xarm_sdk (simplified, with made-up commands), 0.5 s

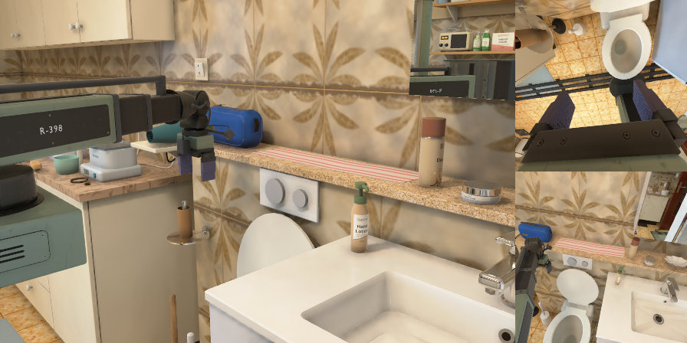R 588 215 993, 0 0 -100, 0 -100 0, 94. Base. Camera -111 -835 1287, 64 73 -23, 75 -66 -1
arm.set_servo_cartesian([588.3, 214.7, 993.0, 180.0, 0.0, 0.0])
arm.set_gripper_position(850)
base.move(0.0, 0.0, 0.0)

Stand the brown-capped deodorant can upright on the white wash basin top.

arm.set_servo_cartesian([600.5, 203.8, 995.0, 179.3, -5.0, -2.0])
base.move(0.0, 0.3, 0.0)
